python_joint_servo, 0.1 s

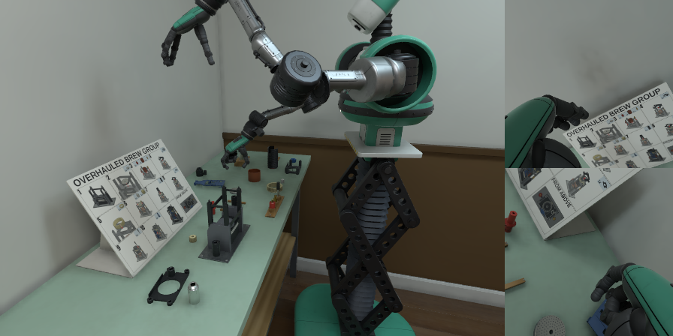R joints 48 42 -69 101 34 -57 41, 499 -106 111, 0 -3 -100, 94 35 -1, 36, tips 15 12 116, 15 82 116, 6 44 74, -10 40 66, -22 39 60. L joints 86 33 -40 84 52 -107 30, 557 206 539, 0 0 -100, -100 0 0, 96, tips 15 12 123, 21 -106 124, 4 -106 125, -13 -107 122, -28 -104 102. Torso joints 411. Base. Camera 278 1077 551, 12 -93 -35, -99 -12 -2
right.servo_j([0.839, 0.741, -1.213, 1.756, 0.595, -1.000, 0.715])
right.gripper.move(0.036)
right.move_thumb(0.015, 0.012, 0.116)
right.move_index(0.015, 0.082, 0.116)
right.move_middle(0.006, 0.044, 0.074)
right.move_ring(-0.010, 0.040, 0.066)
right.move_little(-0.022, 0.039, 0.060)
left.servo_j([1.500, 0.569, -0.696, 1.471, 0.908, -1.862, 0.531])
left.gripper.move(0.096)
left.move_thumb(0.015, 0.012, 0.123)
left.move_index(0.021, -0.106, 0.124)
left.move_middle(0.004, -0.106, 0.125)
left.move_ring(-0.013, -0.107, 0.122)
left.move_little(-0.028, -0.104, 0.102)
torso.move(0.411)
base.move(0.000, 0.000, 0.000)

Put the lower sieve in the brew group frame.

right.servo_j([0.773, 0.692, -1.246, 1.643, 0.511, -0.894, 0.737])
right.gripper.move(0.038)
right.move_thumb(0.015, 0.010, 0.113)
right.move_index(0.015, 0.083, 0.115)
right.move_ring(-0.010, 0.040, 0.065)
right.move_little(-0.021, 0.039, 0.060)
left.servo_j([1.498, 0.570, -0.695, 1.473, 0.909, -1.861, 0.532])
torso.move(0.412)
